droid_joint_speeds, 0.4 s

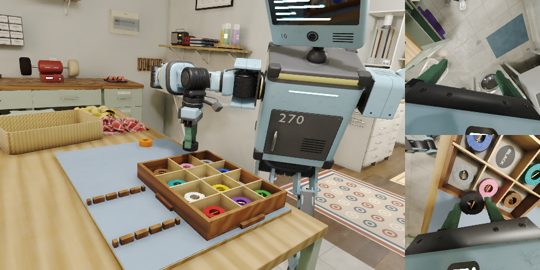R joints 102 87 -71 129 -86 96 -45, 349 -400 991, -1 0 -100, 100 -5 -1, 54. L joints 9 135 32 100 -46 92 -150, 418 345 1223, 0 0 -100, 0 100 0, 110. Torso joints 433. Base. Camera 1200 -236 1278, -95 -14 -29, -17 98 8

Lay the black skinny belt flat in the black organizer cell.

[0.00, -0.85, 0.03, -0.61, -0.19, 0.16, 0.28, 0.60, 0.00, 0.00, 0.00, 0.00, 0.00, 0.00, 0.00, 0.00, 0.000, 0.000, 0.000, 0.000]
